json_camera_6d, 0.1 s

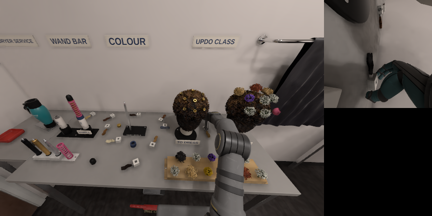R 288 70 868, 31 27 91, -78 -48 40, 43, tips 13 11 105, 18 67 105, 3 67 105. Base. Camera 577, 0 -82 -58
{"arm": {"position": [0.288, 0.070, 0.868], "rotation": [-0.549, 0.833, -0.066, -0.778, -0.481, 0.404], "gripper": 0.043, "thumb": [0.013, 0.011, 0.105], "index": [0.018, 0.067, 0.105], "middle": [0.003, 0.067, 0.105]}, "base": [0.000, 0.000, 0.000]}

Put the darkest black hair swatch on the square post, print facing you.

{"arm": {"position": [0.287, 0.075, 0.871], "rotation": [-0.549, 0.833, -0.067, -0.778, -0.481, 0.404], "gripper": 0.043, "thumb": [0.013, 0.010, 0.104], "index": [0.018, 0.067, 0.105], "middle": [0.003, 0.067, 0.105]}, "base": [0.000, 0.000, 0.000]}
